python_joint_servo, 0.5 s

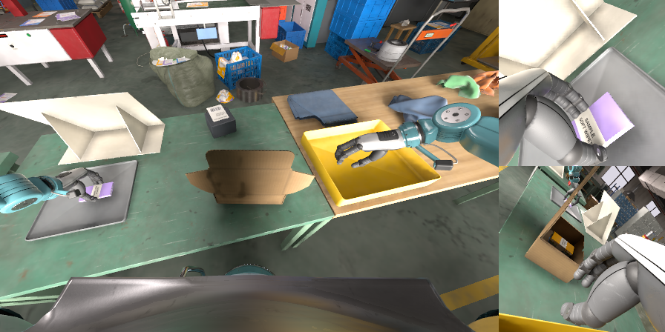R joints 64 73 -69 94 132 -61 -78, 440 -302 969, 4 26 -97, 17 95 26, 35, tips 15 22 124, 21 72 125, 4 72 125. L joints 65 89 -97 97 40 -21 62, 410 551 843, 2 1 -100, -96 -26 -2, 51, tips 15 -10 124, 21 -76 125, 4 -77 125. Torso joints 332. Base. Head 0 54. Camera 133 1 1377, 58 0 -81, 0 -100 0
right.servo_j([1.124, 1.275, -1.213, 1.639, 2.303, -1.057, -1.363])
right.gripper.move(0.035)
right.move_thumb(0.015, 0.022, 0.124)
right.move_index(0.021, 0.072, 0.125)
right.move_middle(0.004, 0.072, 0.125)
left.servo_j([1.129, 1.561, -1.701, 1.685, 0.691, -0.375, 1.085])
left.gripper.move(0.051)
left.move_thumb(0.015, -0.010, 0.124)
left.move_index(0.021, -0.076, 0.125)
left.move_middle(0.004, -0.077, 0.125)
torso.move(0.332)
base.move(0.000, 0.000, 0.000)
head.move(0.002, 0.950)

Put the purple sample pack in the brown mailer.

right.servo_j([1.124, 1.275, -1.213, 1.638, 2.303, -1.057, -1.363])
right.move_index(0.021, 0.072, 0.126)
left.servo_j([1.192, 1.653, -1.549, 1.935, 0.922, -0.569, 0.788])
left.gripper.move(0.035)
left.move_thumb(0.017, -0.041, 0.118)
left.move_index(0.020, -0.058, 0.121)
left.move_middle(0.004, -0.067, 0.123)
head.move(-0.001, 0.949)
